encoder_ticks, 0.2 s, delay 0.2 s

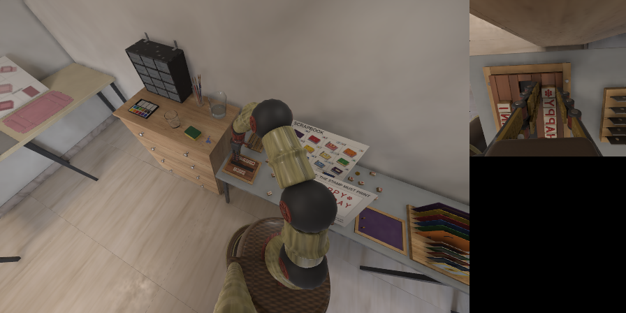R joints -23 33 36 77 3 36 -49, 582 247 44, -4 1 -100, 94 -34 -5, 31. Torso joints 285. Base. Camera 46 203 959, 50 6 -86, 12 -99 0
1783,2419,2463,2926,2082,2453,1486,31,285,0,0,2048

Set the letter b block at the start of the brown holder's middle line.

1793,2378,2458,2952,2079,2474,1479,38,285,0,0,2048
